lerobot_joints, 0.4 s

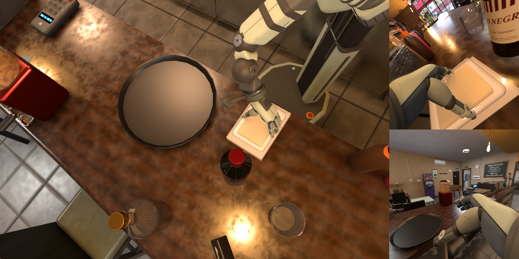R joints 149 45 89 139 65 16 46, 415 -38 314, 41 74 -52, 91 -30 29, 81, tips 13 -10 103, 18 89 104, 3 90 105, -11 90 102. L joints 139 10 -3 102 56 -35 96, 428 443 34, 18 17 -97, 70 -71 0, 81, tips 13 14 102, 18 -90 104, 3 -87 105, -10 -86 102. Torso joints 845. Camera 563 659 767, 9 -32 -94, -98 16 -14
{"right_j1.pos": 149.2, "right_j2.pos": 44.7, "right_j3.pos": 89.4, "right_j4.pos": 138.8, "right_j5.pos": 65.2, "right_j6.pos": 16.0, "right_j7.pos": 46.2, "right_grip.pos": 100, "right_thumb_x.pos": 12.5, "right_thumb_y.pos": -10.3, "right_thumb_z.pos": 103.3, "right_index_x.pos": 17.8, "right_index_y.pos": 89.0, "right_index_z.pos": 104.3, "right_middle_x.pos": 3.3, "right_middle_y.pos": 89.6, "right_middle_z.pos": 105.3, "right_ring_x.pos": -10.6, "right_ring_y.pos": 89.9, "right_ring_z.pos": 102.2, "left_j1.pos": 139.5, "left_j2.pos": 10.1, "left_j3.pos": -3.0, "left_j4.pos": 101.6, "left_j5.pos": 56.1, "left_j6.pos": -35.5, "left_j7.pos": 96.1, "left_grip.pos": 100, "left_thumb_x.pos": 12.6, "left_thumb_y.pos": 13.7, "left_thumb_z.pos": 101.8, "left_index_x.pos": 17.5, "left_index_y.pos": -89.8, "left_index_z.pos": 104.0, "left_middle_x.pos": 3.4, "left_middle_y.pos": -86.7, "left_middle_z.pos": 104.8, "left_ring_x.pos": -10.4, "left_ring_y.pos": -86.3, "left_ring_z.pos": 101.9, "t1.pos": 845.0}

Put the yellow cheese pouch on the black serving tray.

{"right_j1.pos": 149.2, "right_j2.pos": 44.7, "right_j3.pos": 89.4, "right_j4.pos": 138.8, "right_j5.pos": 65.2, "right_j6.pos": 16.0, "right_j7.pos": 46.3, "right_grip.pos": 100, "right_thumb_x.pos": 12.5, "right_thumb_y.pos": -10.3, "right_thumb_z.pos": 103.3, "right_index_x.pos": 17.8, "right_index_y.pos": 89.0, "right_index_z.pos": 104.3, "right_middle_x.pos": 3.3, "right_middle_y.pos": 89.6, "right_middle_z.pos": 105.3, "right_ring_x.pos": -10.6, "right_ring_y.pos": 89.9, "right_ring_z.pos": 102.2, "left_j1.pos": 139.5, "left_j2.pos": 10.2, "left_j3.pos": -3.0, "left_j4.pos": 101.7, "left_j5.pos": 56.1, "left_j6.pos": -35.4, "left_j7.pos": 96.2, "left_grip.pos": 23, "left_thumb_x.pos": 13.8, "left_thumb_y.pos": -36.5, "left_thumb_z.pos": 102.4, "left_index_x.pos": 16.6, "left_index_y.pos": -61.6, "left_index_z.pos": 108.7, "left_middle_x.pos": 3.4, "left_middle_y.pos": -71.9, "left_middle_z.pos": 105.9, "left_ring_x.pos": -10.4, "left_ring_y.pos": -79.5, "left_ring_z.pos": 102.9, "t1.pos": 845.0}
